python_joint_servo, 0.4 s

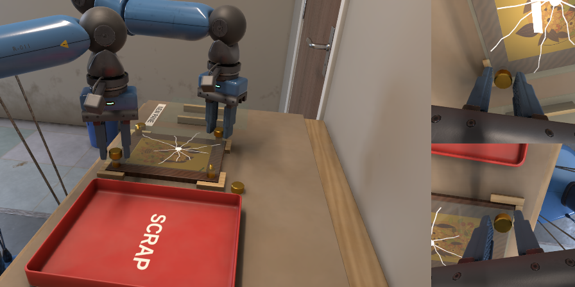R joints -26 -3 105 0 -101 -83, 381 -69 64, 0 0 -100, -95 -32 0, 32. L joints -17 26 65 0 -92 83, 570 68 66, 0 0 -100, -91 41 0, 32. Torso joints 803. Base. Camera 622 -622 401, -8 88 -47, 99 11 5
right.servo_j([-0.454, -0.059, 1.825, -0.002, -1.763, -1.444])
right.gripper.move(0.032)
left.servo_j([-0.292, 0.461, 1.135, 0.002, -1.599, 1.440])
left.gripper.move(0.032)
torso.move(0.803)
base.move(0.000, 0.000, 0.000)

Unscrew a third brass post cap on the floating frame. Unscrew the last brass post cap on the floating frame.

right.servo_j([-0.454, -0.057, 1.824, -0.004, -1.767, -0.555])
left.servo_j([-0.293, 0.462, 1.133, -0.001, -1.599, 0.552])
